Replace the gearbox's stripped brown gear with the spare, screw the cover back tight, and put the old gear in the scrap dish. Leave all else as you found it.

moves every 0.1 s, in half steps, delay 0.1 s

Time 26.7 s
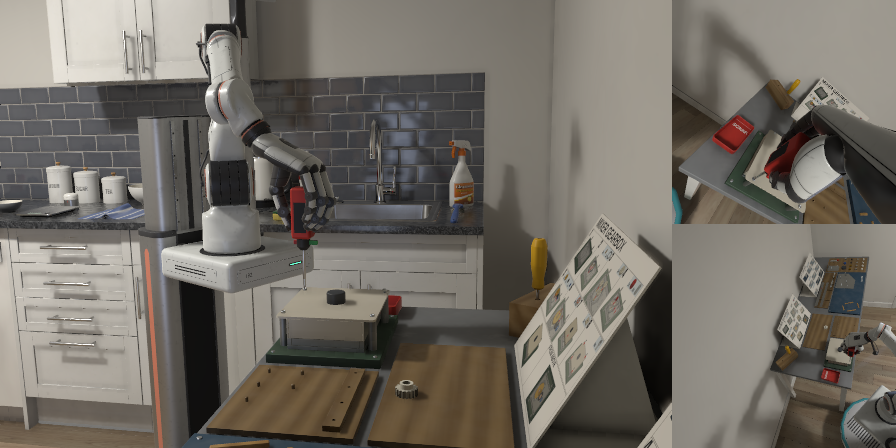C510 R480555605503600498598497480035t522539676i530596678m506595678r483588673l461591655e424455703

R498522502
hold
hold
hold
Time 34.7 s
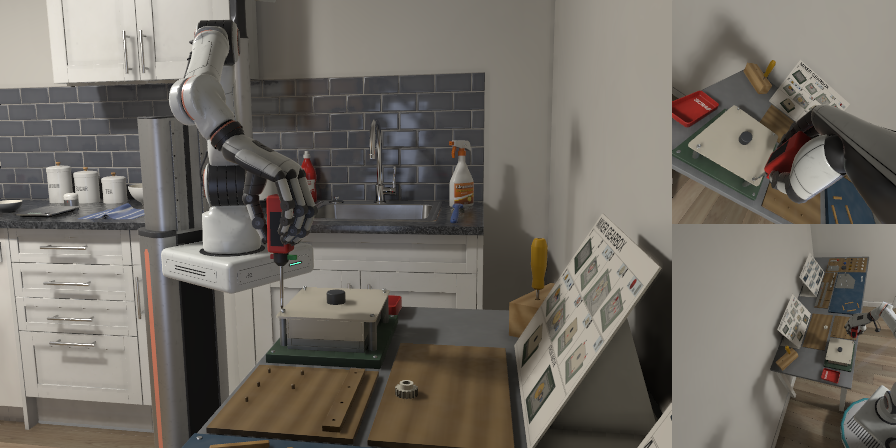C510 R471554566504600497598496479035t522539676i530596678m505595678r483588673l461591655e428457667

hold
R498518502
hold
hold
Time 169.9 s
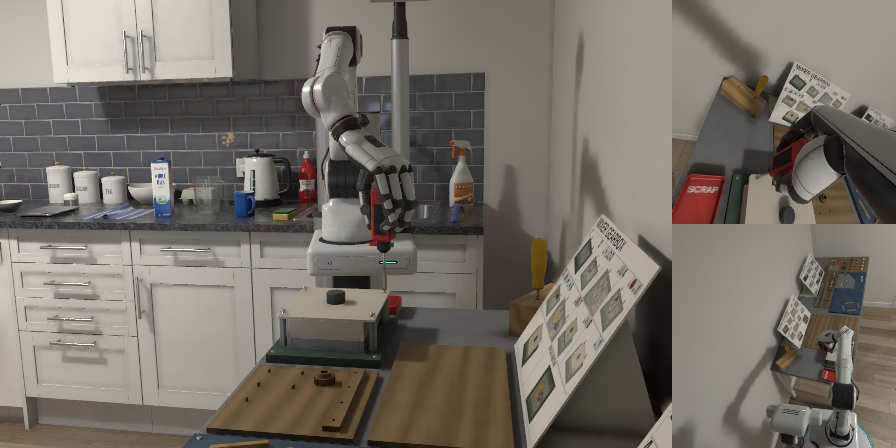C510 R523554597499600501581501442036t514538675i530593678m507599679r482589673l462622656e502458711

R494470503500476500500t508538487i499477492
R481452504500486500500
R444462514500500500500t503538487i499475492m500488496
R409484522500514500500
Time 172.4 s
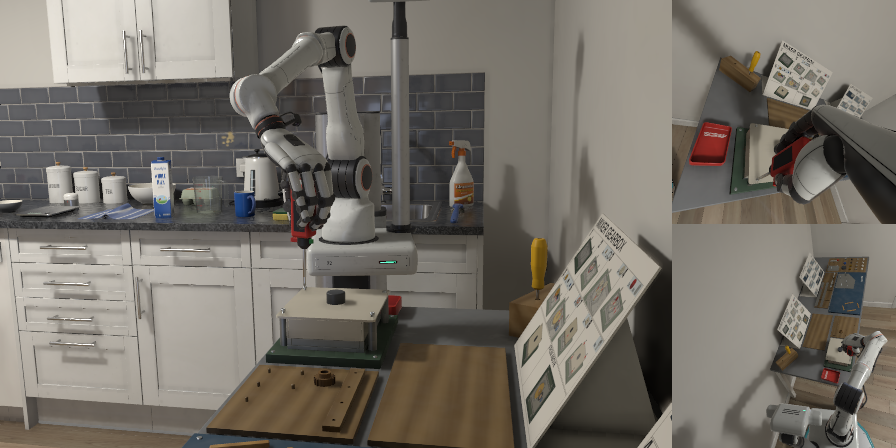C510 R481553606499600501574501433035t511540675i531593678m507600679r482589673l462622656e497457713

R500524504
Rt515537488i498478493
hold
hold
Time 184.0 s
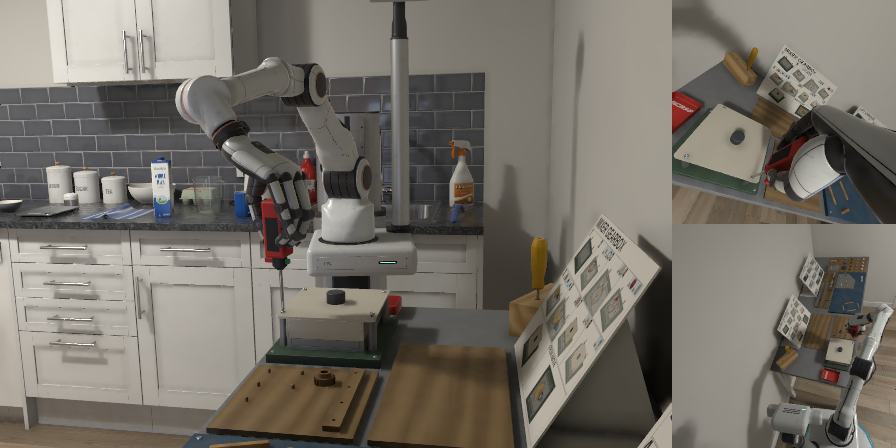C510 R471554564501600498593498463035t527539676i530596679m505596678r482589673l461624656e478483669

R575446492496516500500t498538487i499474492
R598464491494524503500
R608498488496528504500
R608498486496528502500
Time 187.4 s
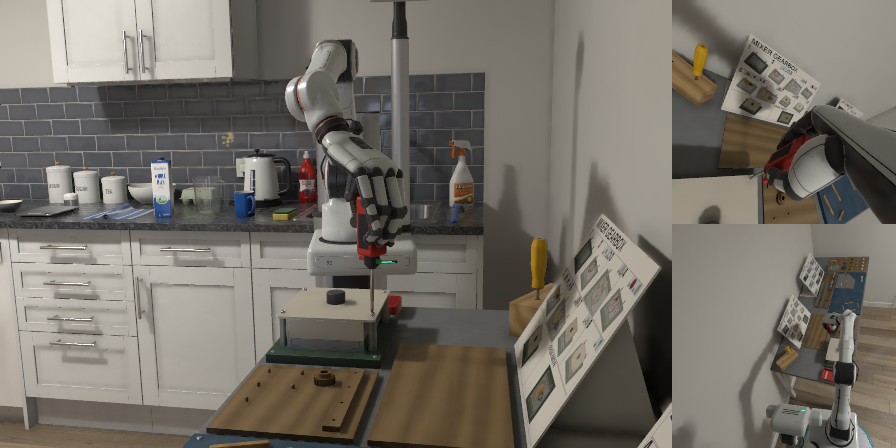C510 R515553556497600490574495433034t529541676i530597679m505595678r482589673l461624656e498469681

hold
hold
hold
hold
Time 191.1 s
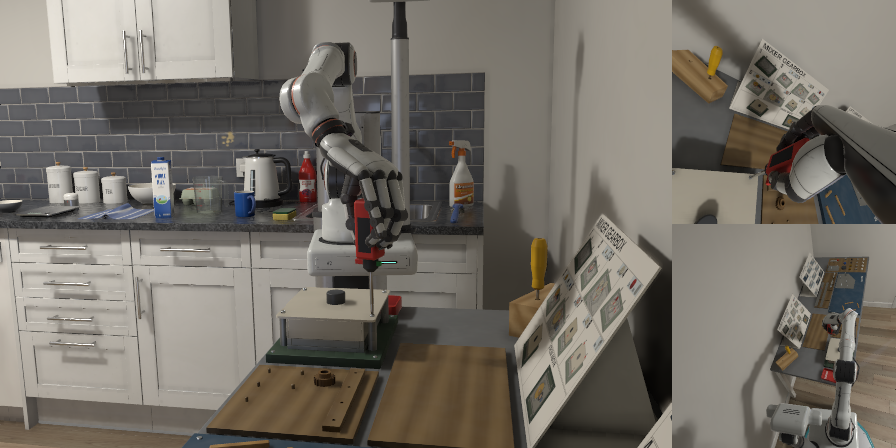C510 R514554556498600491583496444036t524538676i530595679m505597678r482589673l461624656e497471679

R500494504500468500500t514540485i499476493
R502484504500470498500
R509462509500480498500t508537485i499473491m500490496
R526442521500490498500t504537486
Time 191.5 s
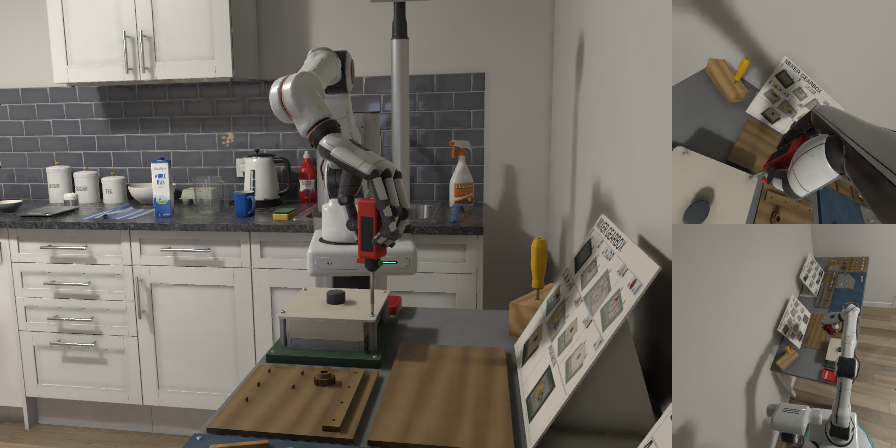C510 R514554557500600491594497466034t534541676i530598679m505594678r482589673l461624656e495476672

R557440545500502500500t490535487m501492497
R580472559502510500500
R593486565500512500500
R593482565500510500500
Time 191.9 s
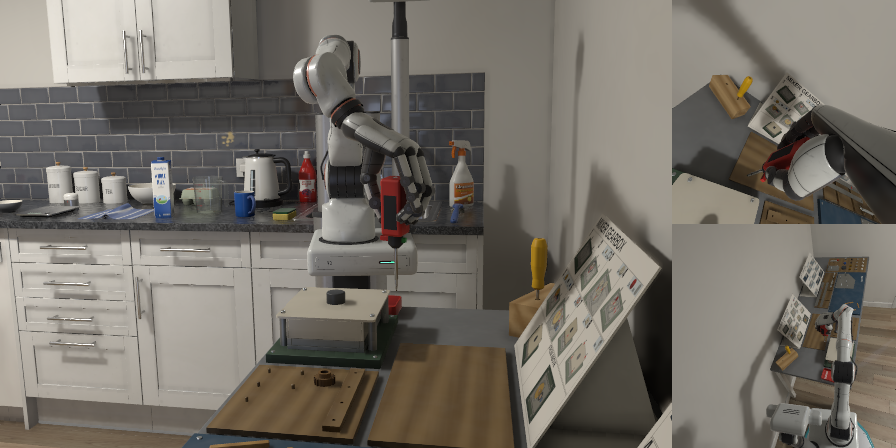C510 R528545566500600491593496464034t530541676i529598679m505595678r482589673l461624656e500470680

R591480566500510500500t499535487i500473492m501488496
R589480564500510500500
R591480566498510498500
R591480566498510498500t501536487i498473492
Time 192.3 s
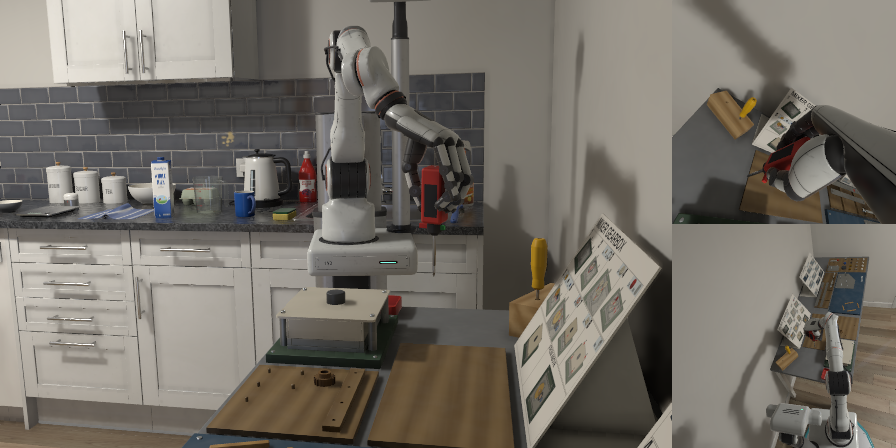C510 R548542580499600490590497457035t529541676i531597679m505596678r482589673l461624656e506462696

R589480566500510498500
R590482562500508500500
R592484562500508500500t502536487
R592490558498510498500
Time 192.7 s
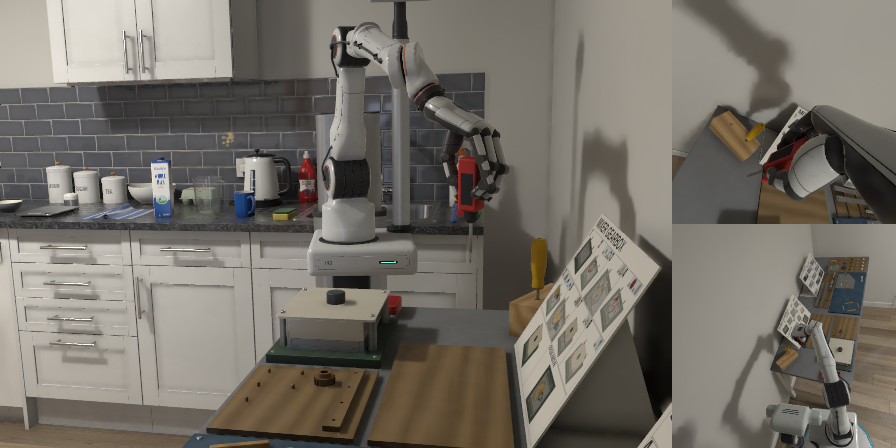C510 R569538594498599490586497450034t529541676i530598679m505596678r482589673l461624656e508458709

R597500549498510498500
R600512539500510498500
R600526527500508498500
R599536517498508498500t501536487
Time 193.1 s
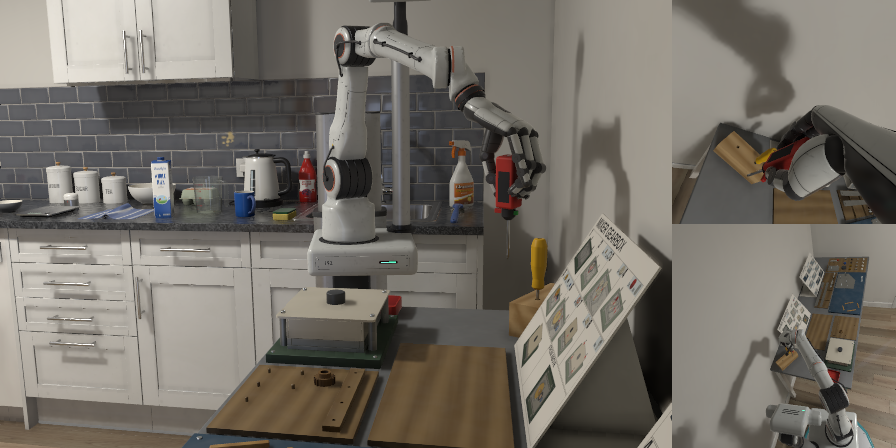C510 R591540603497599490582496443034t531541676i529598679m505595678r482589673l461624656e511457714

R595544511498508498500
R588544506498506498500
R564536503498504498500t501536487
R540524502498504498500
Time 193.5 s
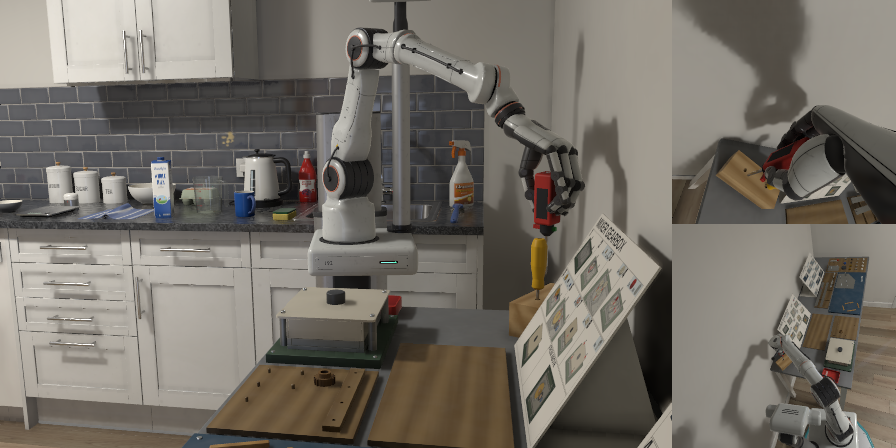C510 R611550605496599490579496439034t532541676i529598679m505594678r482589673l461624656e519460707

R516510500
R502500500
hold
hold
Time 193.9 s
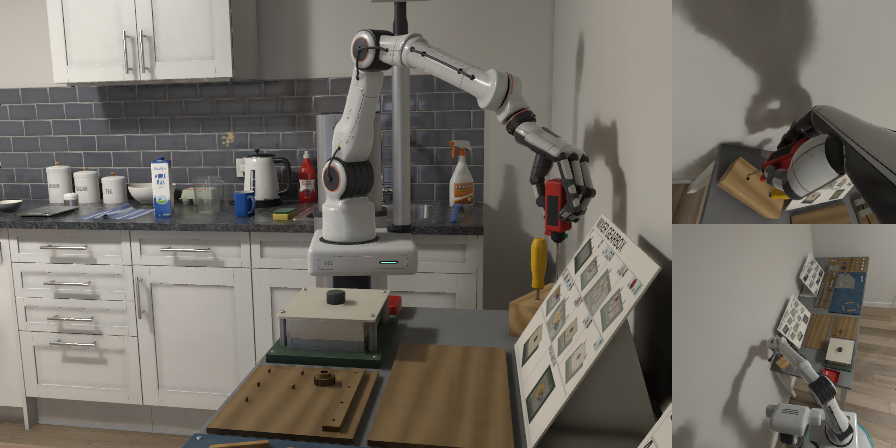C510 R615553605497599489578496438033t533541676i529598679m505594677r482589673l461624656e522461705

hold
Rt501536487
hold
R496496500
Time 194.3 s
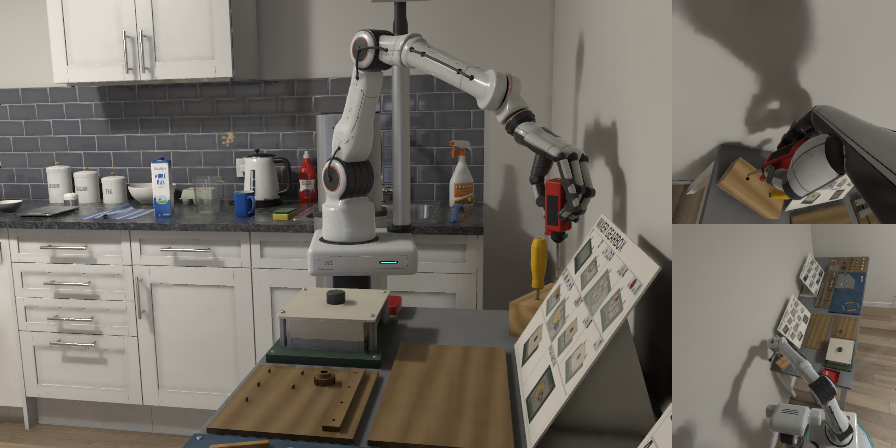C510 R615553605497599489578495438033t534541676i529598679m505594677r482589673l461624656e522461705

hold
R498496502
hold
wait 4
R498498502498494500500
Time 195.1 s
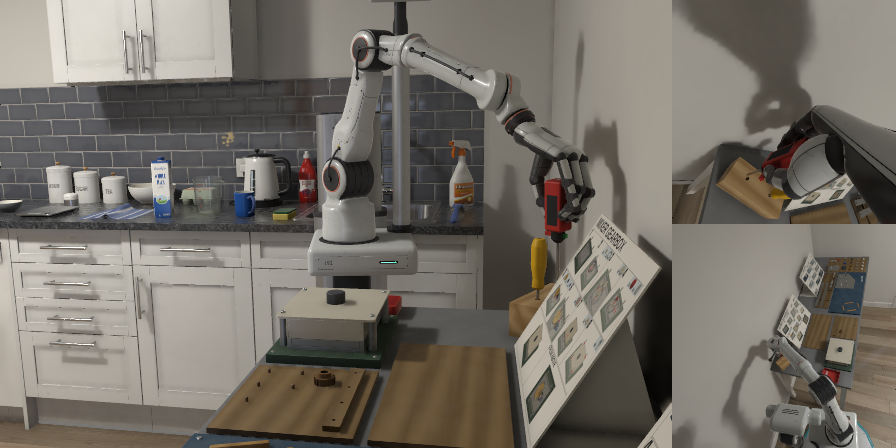C510 R615553605497599489578495438033t535541676i529598679m505593677r482589673l461624656e522461705

R498502502498490502500
R498504502498490504500
R498506500496490502500
R498504500496488502500
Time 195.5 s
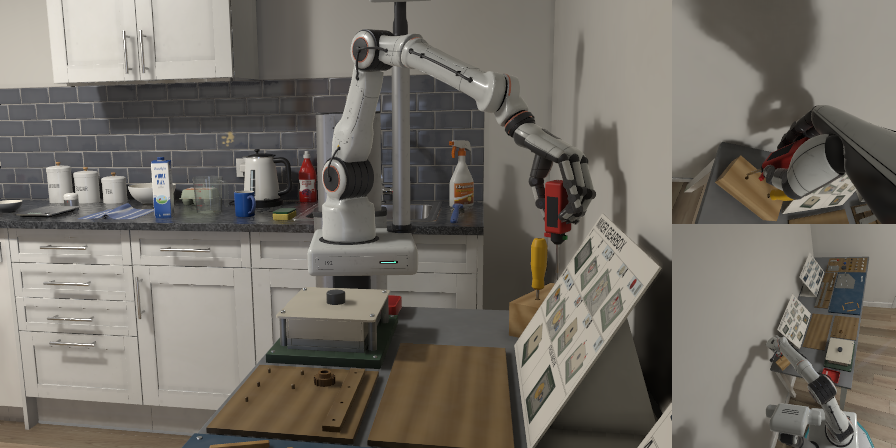C510 R615554605496599487582496442033t535541676i529598679m505593677r482589673l461624656e523461704

R496504502498488502500
R498504502498490502500
R498506502498490502500
R498510502498492502500
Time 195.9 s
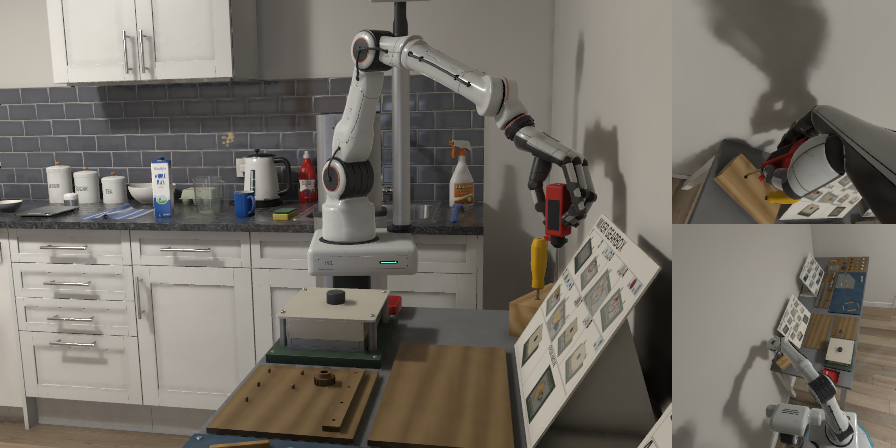C510 R615556605496599484586496450033t535541676i529598679m505593677r482589673l461624656e523461703

R496514500498494502500
R496522502
R498528502
R498542502
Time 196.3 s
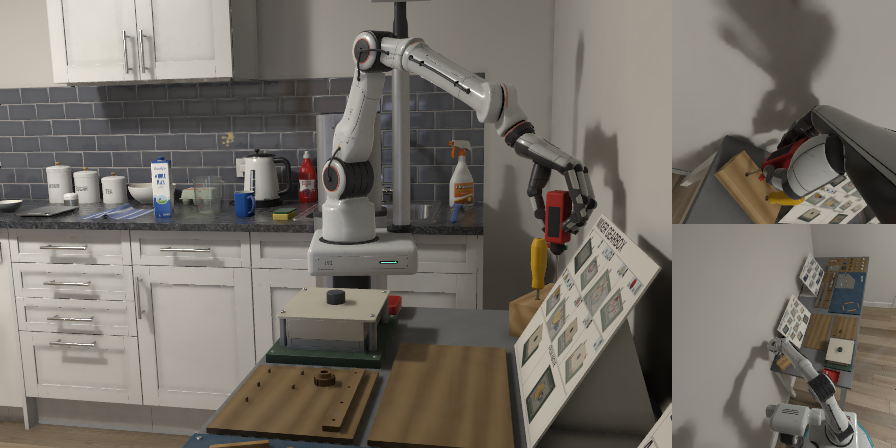C510 R614560604495598483589496454033t536541676i529598679m505593677r482589673l461624656e524462702

R496564504
R494582503t491534488m501491497
R496570500
R496518502
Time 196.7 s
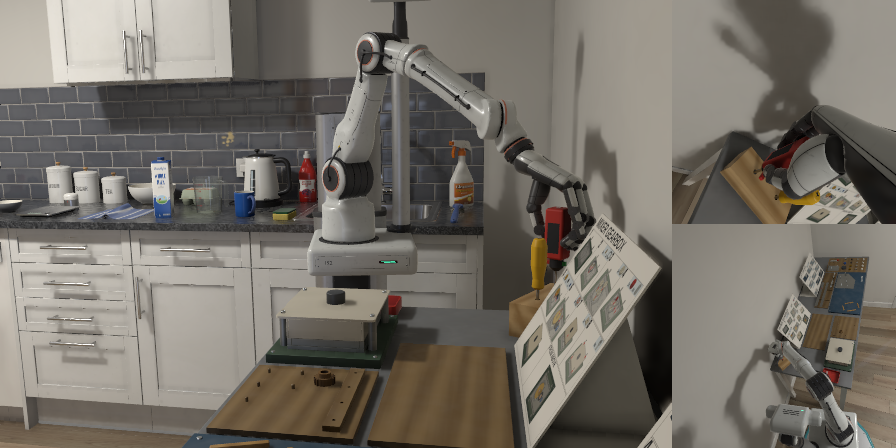C510 R615571605495599484589497454033t535542676i529598679m506593677r482589673l461624656e526464699

Rt495535487
hold
Rt498536487
R498498500t499527491i500479495m500491497l500501500
Rt499509498i500493499m500497499
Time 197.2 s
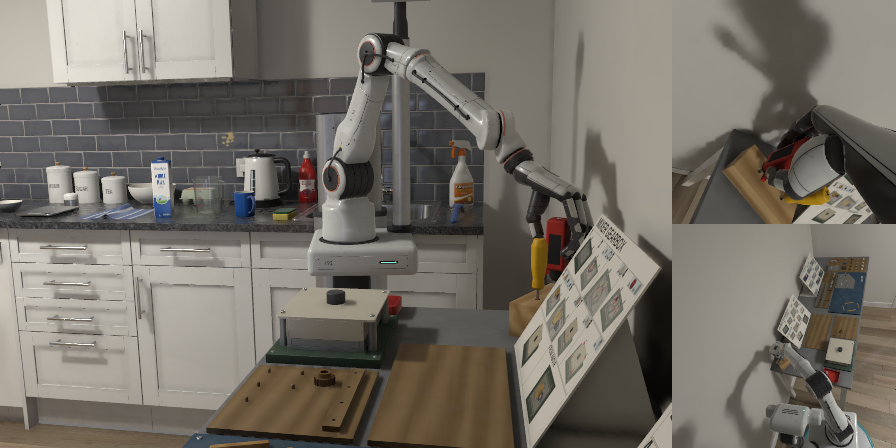C510 R614573604496598483589496454034t530541676i529598679m506596678r482589673l461624656e527464698

Rt500499500i500501500m500501500r500501500
R498496502r500502500
Rt499499500i500502500m500502500r500503500l500501500
R498496502t499499500i500502500m500502500r500503500l500502499
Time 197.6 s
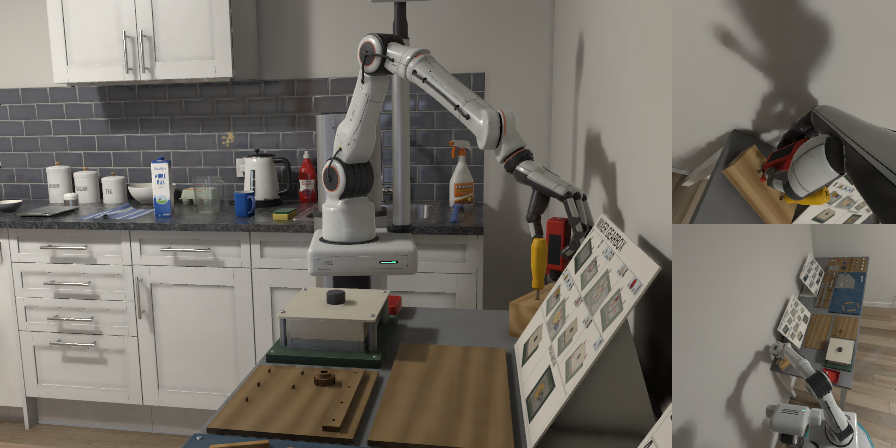C510 R614573604495598483589496454038t531539676i530600680m505597678r482590673l461625656e527464698

R498492502t498495500i500506499m500506500r500507500l500506498
R498476502t494487500i500509499m500510500r500515500l501506498
R498458502t493487500m500509500l499514495
R498438502t494491500i500504499r500511500
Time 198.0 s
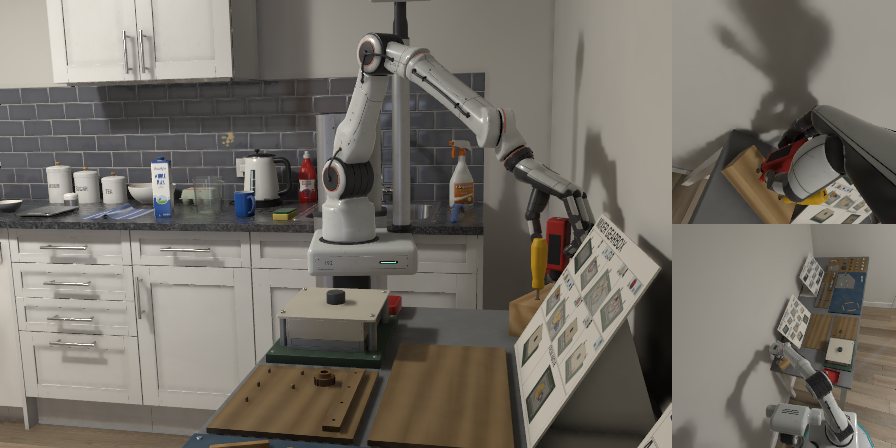C510 R614571604495598483589496454050t529533676i530606679m505603678r482599673l461629654e526464699

R498428502t496497500i500500499l499505498
R500420502l500501500
R500420502l500499500
R498428502500498500500t499500500l500498501
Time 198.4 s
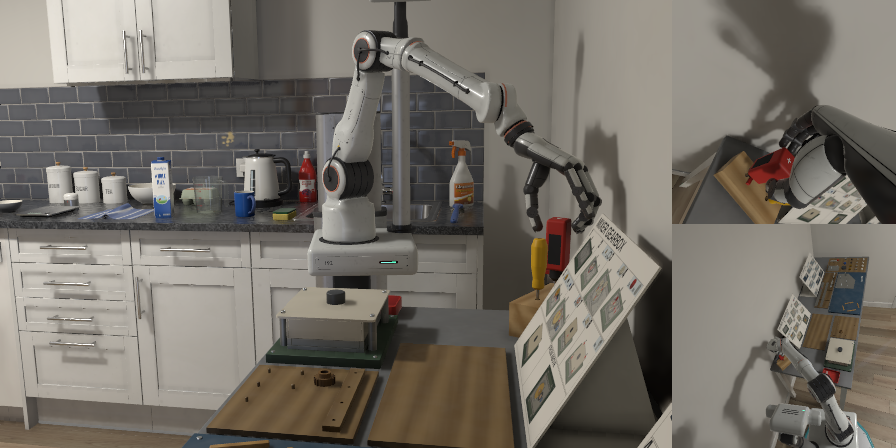C510 R614556604496598483589496454063t522524676i530609678m505609678r482609673l461636651e523461703

R498444502l500497501
R498468502l500496502
Rl500496502
Rl500497501
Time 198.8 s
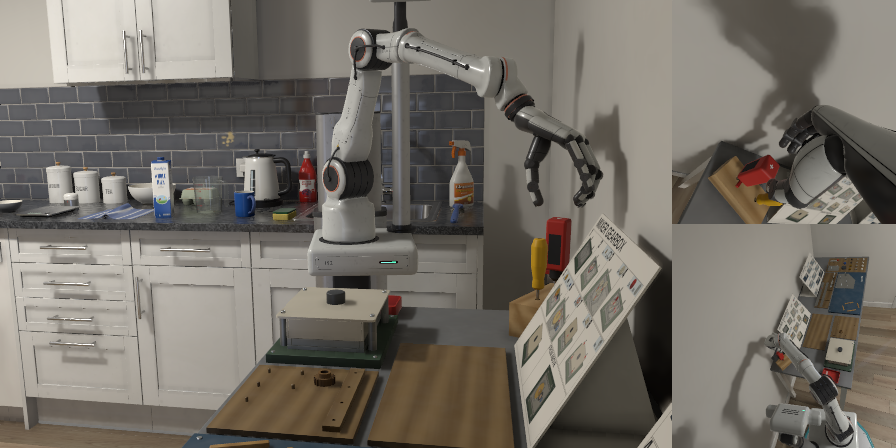C510 R614544604496598483589496455063t521524676i530609678m505609678r482609673l461633653e521460705

Rl500496501
Rl500497501
Rt500495501i499506502m500494497r500499499
Rt500484502i497519503m501475482r500480491l502489503
Rt500472501i494529501m502457455r502457468l506455497
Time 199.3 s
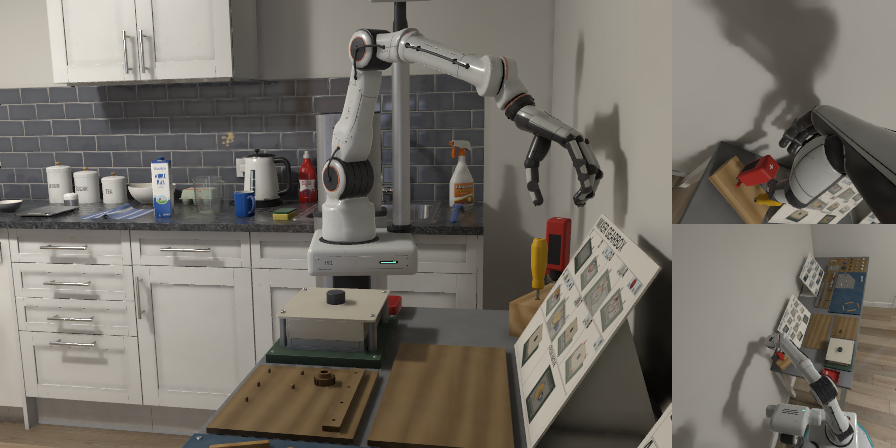C510 R614545604496598483589496455064t521523677i530610678m505607678r482609673l460628655e521460705

Rt500468498i493527497m503462444r503453442l510429468
Rt500476497i495519496m502481454r502472438l507442435
Rm501496473r501491457l503476439
Rl500501465
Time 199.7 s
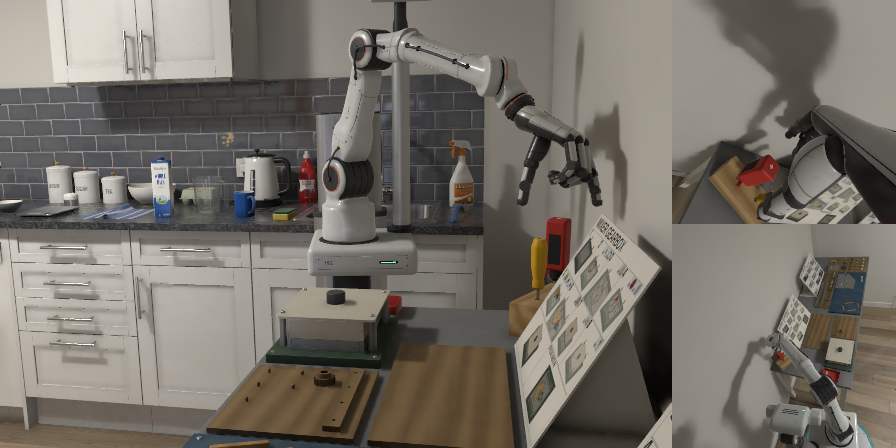C510 R614545604496598483589496454093t521489676i522644678m508562618r485558614l470555622e521460705

Rm500500494r500500493
Ri500501500l500501496
hold
hold
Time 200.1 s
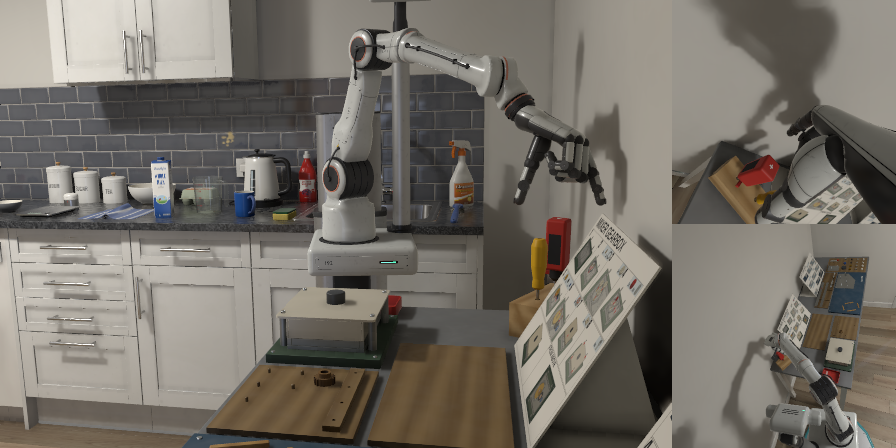C510 R614545604496598483589496455099t521485675i522649676m508562605r486557594l469555586e521460705

R477504487500502500500t500507501i500497501l501500499
R453510471502506498500t500512501i499492502
R430516456502508498500t500515501i500489502
R419520449502508498500t500512500i500489501
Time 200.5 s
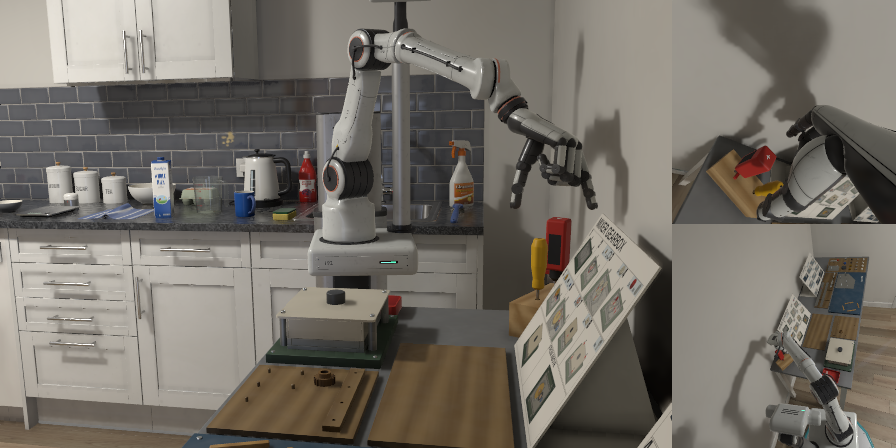C510 R608546600496599484588496452086t521494677i521643678m508562605r486557594l470555585e520460704

R413522446502508498500t500512500i500489500
R413522446502508498500t500512500i500490500
R412522444504508498500t500514500i500490500
R412522444504510500500t500512500i500489500
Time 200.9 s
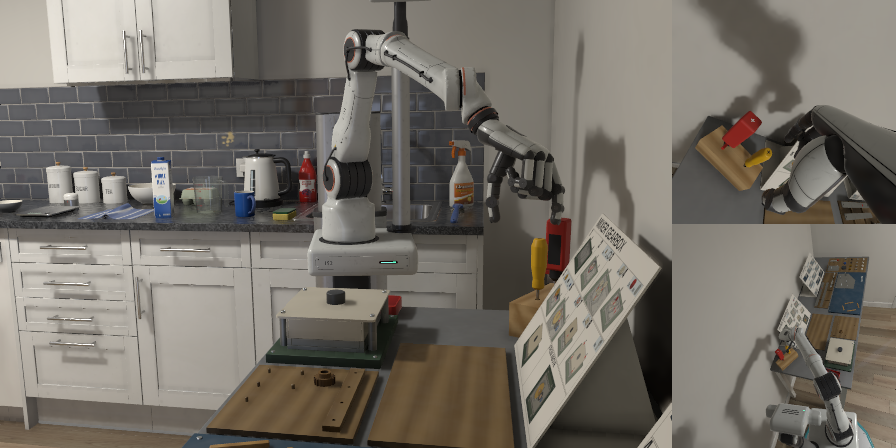C510 R590552588496599486585496447063t521510677i521628678m508562605r486557594l470555585e517461701

R414522444502510500500t500510496i500490499
R413522446502508498500t500508492i500489499
R413526446502508498500t501509485i500488490
R412528444502510500500t501507486i501488483
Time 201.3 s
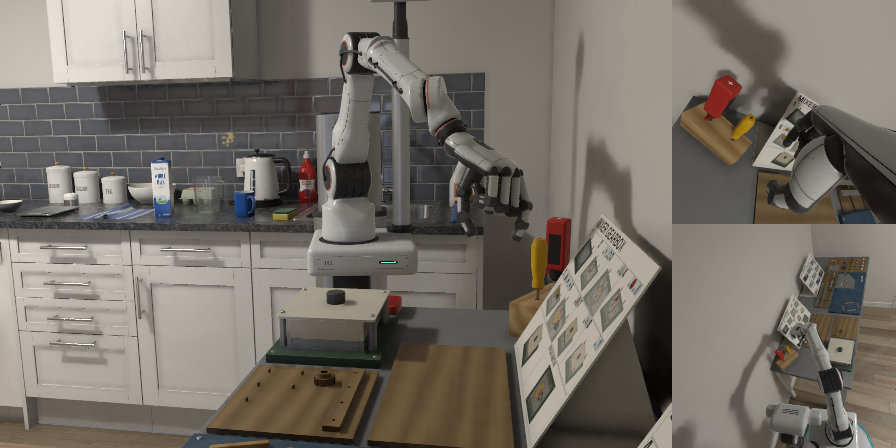C510 R571557575497599490581496442042t522524671i522614677m508562605r486557594l470555585e514463693

R413528446502510500500t500503491i502489481
R413528446502508500500t501506492i502490488
R415530448502508498500t502511495i502490496
R415532448500510498500t502511496i501494499
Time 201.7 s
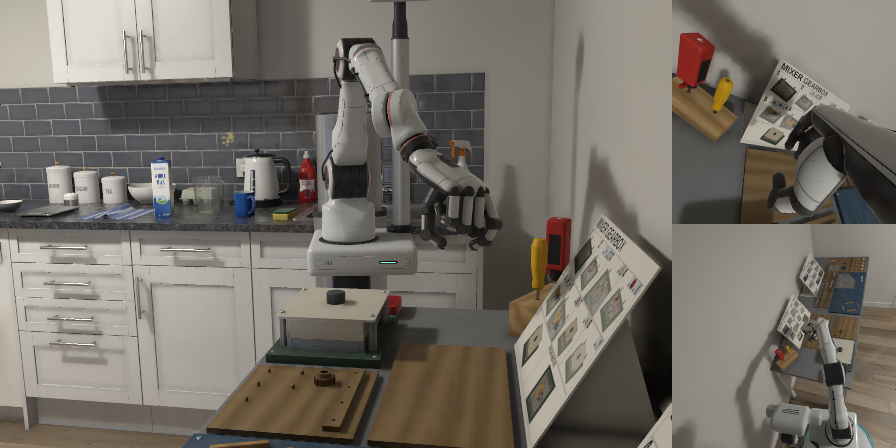C510 R553564563497600493577498437026t523532657i524598657m508562605r486557594l470555585e511468684

R415532446500510500500i501495500
R417534447502508500500i500496500
R417536447502508500500t500501500i500497500
R417538449500508498500t500501500
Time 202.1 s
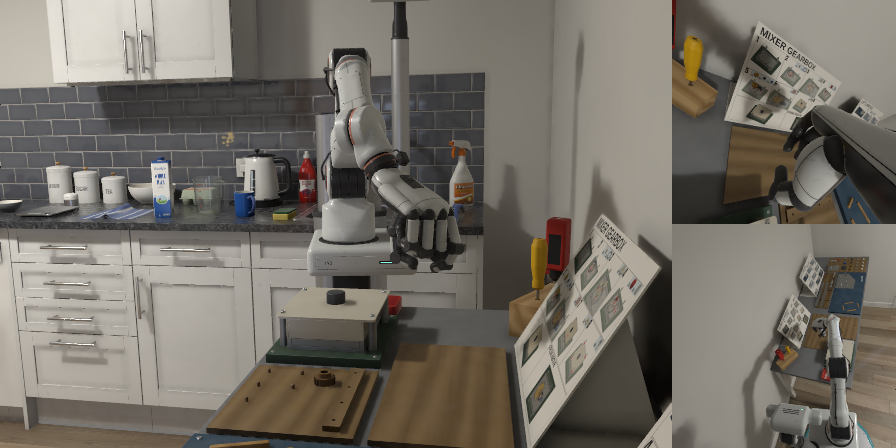C510 R535572551498600495573498432013t525542654i525591657m509561605r486557594l470555585e506474673

R417536449500508498500t500499500i500498499
R417538449500508500500t500503499i501494498m500500497r500500497l500501497
R417540447502508500500t500501500i500498500m500501500r501500500l500500499
R419540449502510498500i500501500r500500501
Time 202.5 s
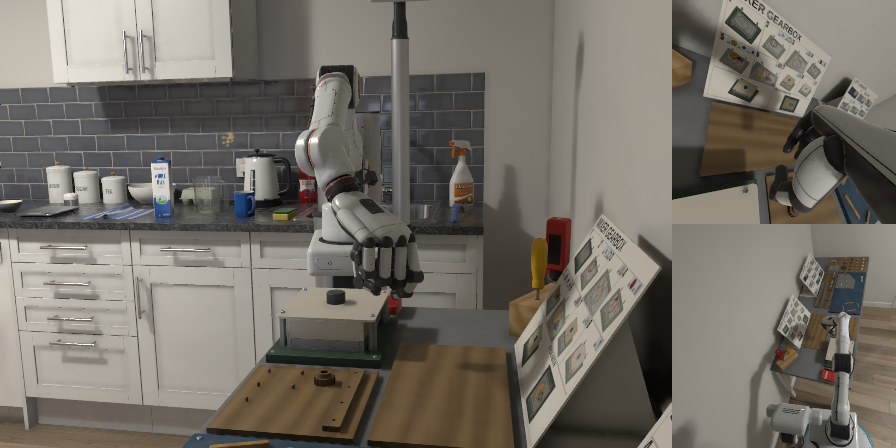C510 R517581539498600497569499428010t524543654i525588656m509561603r486557592l470556583e499485662

R419540447500510498500i499503501l501500502
R419540449500508500500
R423542451500508500500m500500501
R432546456500508500500
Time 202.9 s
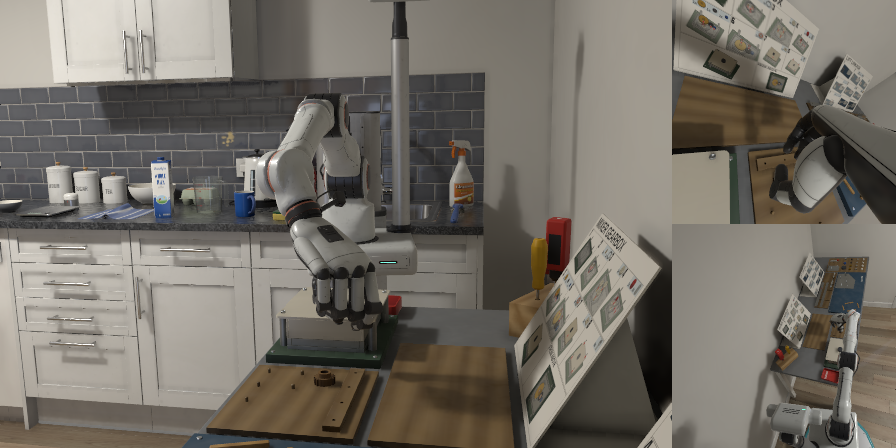C510 R499590527499600500564500423012t524543654i525591657m509562605r486557594l470556585e491501651

R457548471
R483542488498502500500
R496524498
hold
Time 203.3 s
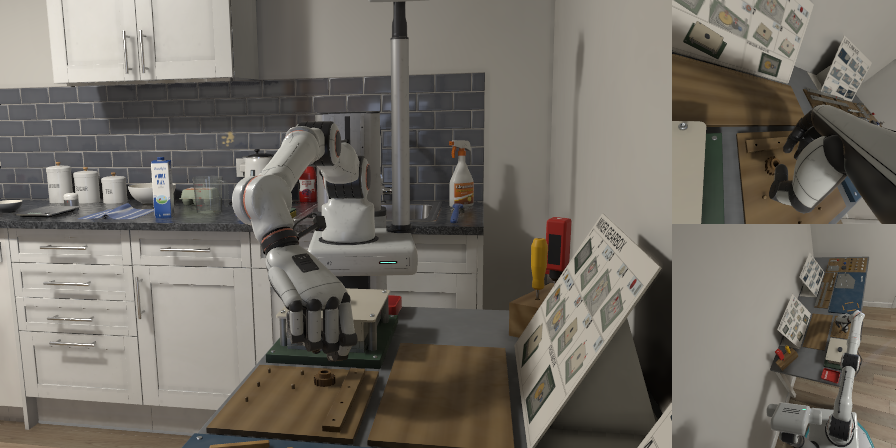C510 R491600522500600501562501421012t524543654i524591657m509562605r486557594l470556585e486517645

hold
hold
hold
hold
R504496504
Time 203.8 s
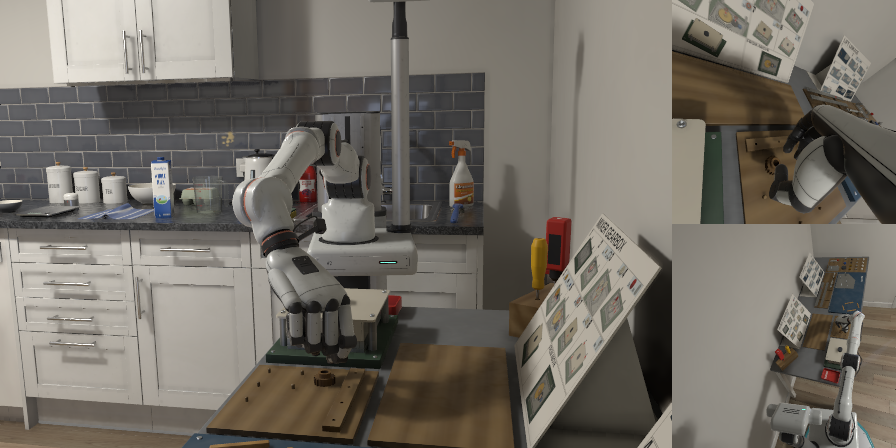C510 R491600522500600500562500421012t524543654i524591657m509562605r486557594l470556585e486516645

hold
hold
hold
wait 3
R500514502
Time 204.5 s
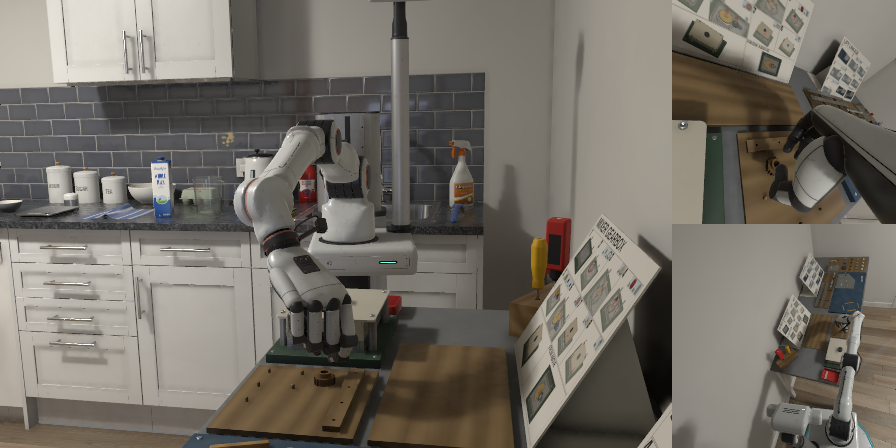C510 R492600522500600500562500421012t524543654i524591657m509562605r486557594l470556585e486516645

R498528502
R498532502
R500524502
R502514502
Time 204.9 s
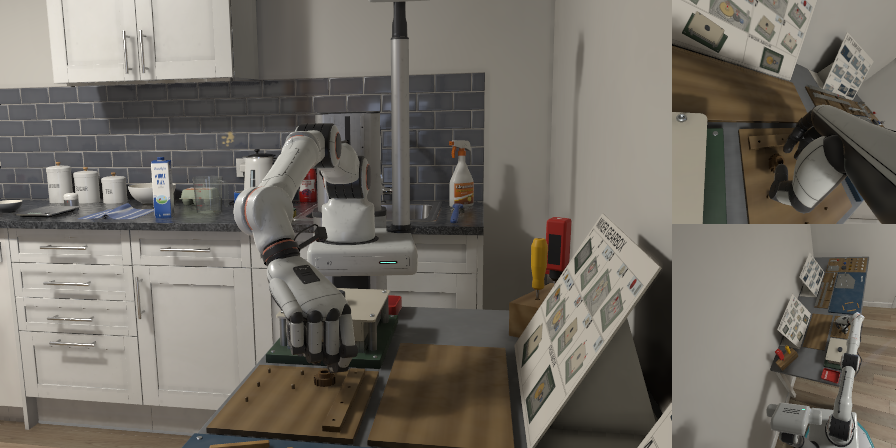C510 R491605522500600500562500421012t524543654i524591657m509562605r486557594l470556585e486518644

hold
R500496502
hold
hold
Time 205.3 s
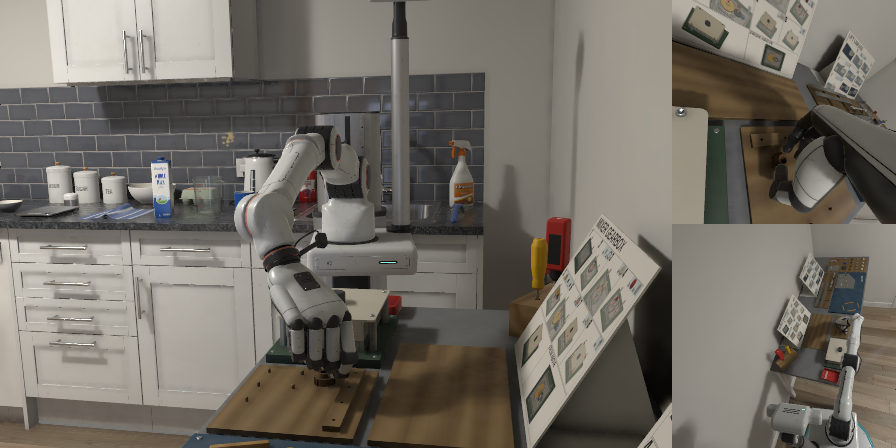C510 R492607522500600500562500421012t524543654i524591657m509562605r486557594l470556585e486519644

hold
Rt500505500i501495500
hold
Ri501494500
Rt500502500i500494499
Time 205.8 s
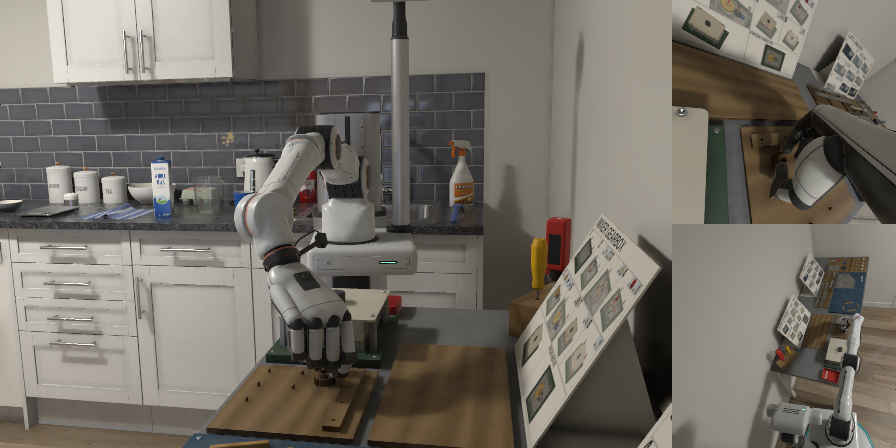C510 R492607522500600500562500421006t525547654i525587657m509562605r486557594l470556585e486519644

Rt500502500i500494500
Rt500502500i501495500
Rt500500499i500498499r500500499l500500499
Rt501504497i501496497m500500496r500500496l500500497
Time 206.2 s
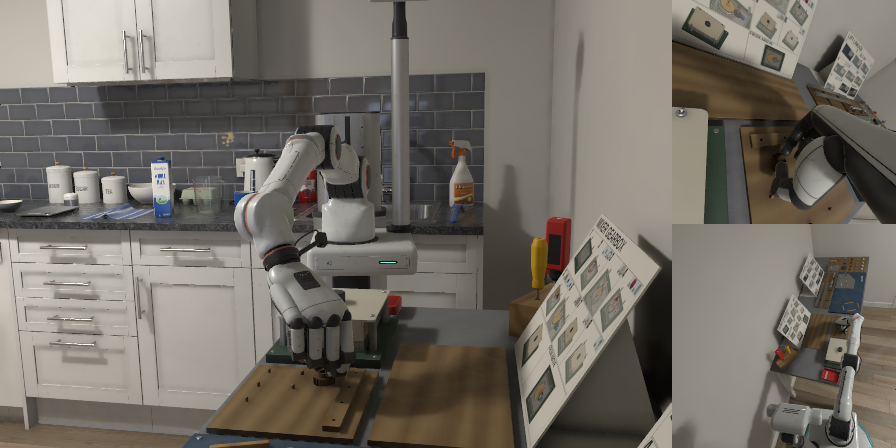C510 R492607522500600500562500421003t524547655i526582658m509562605r486557594l470556585e486519644

Rt501508495i501493495l501500496
Rt501508496m500500495r500500496l501501496
Rt501510496i501491496m500500495r500500496l501501496
Rr500500496
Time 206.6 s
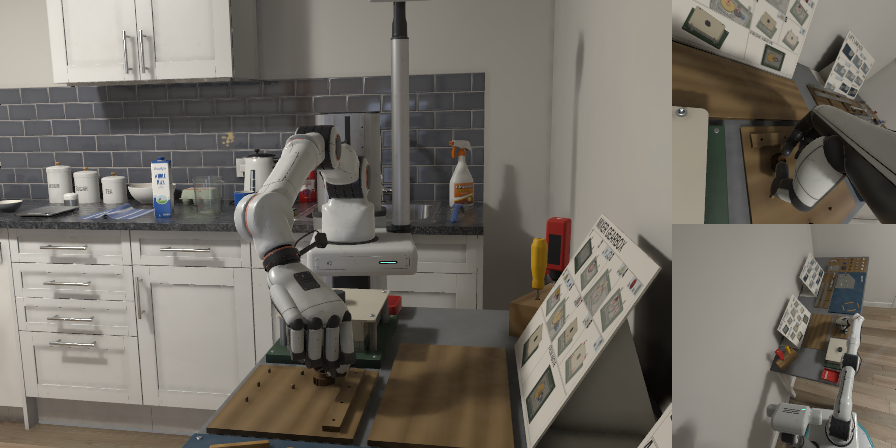C510 R492607522500600500562500421004t524547654i526582656m509562600r486557589l470556580e486519644

Rm500500496r500501496l500501497
Rm500500496r500501496l500501497
hold
R500490502m500500496r500501496l500501497
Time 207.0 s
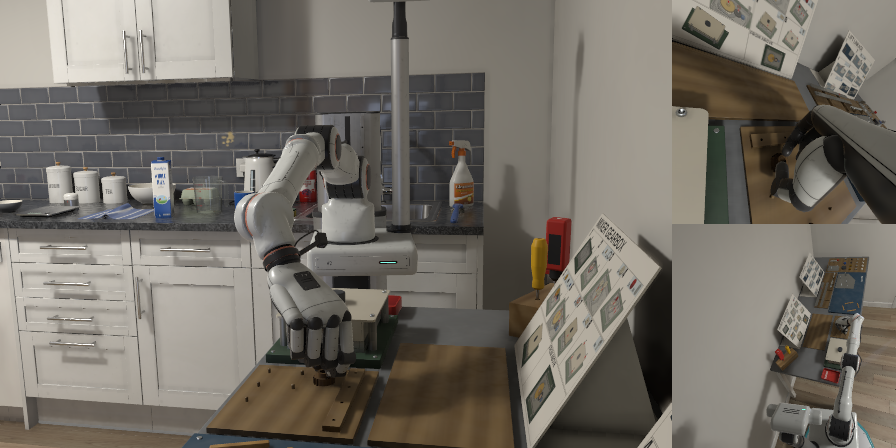C510 R492607522500600500562500421004t524547654i526582657m509562595r486558584l469558576e486519644

R500476502m500500496l500501497
R500454504
R501434506m500501497r499502498l500501498
R504428523500498500500
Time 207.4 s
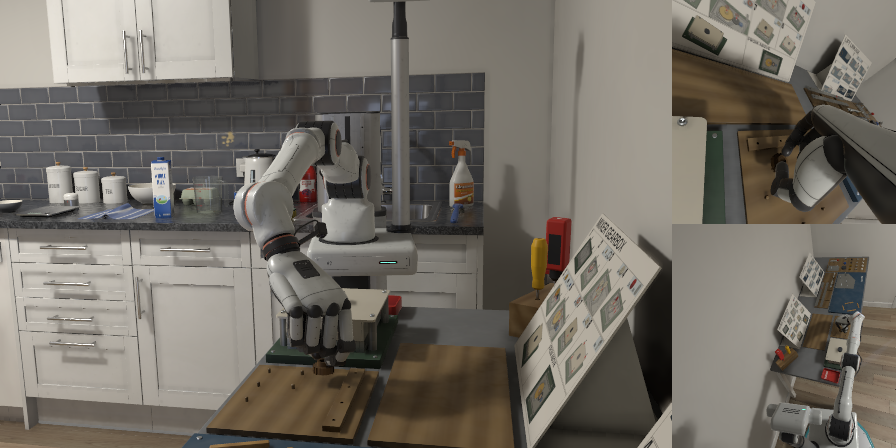C510 R492600522500600500562500421004t524547654i525582657m509562591r486559581l469559573e486516645

R510430551500494500500
R517438578500490500500
R520444593502488500500
R521452599502488500500
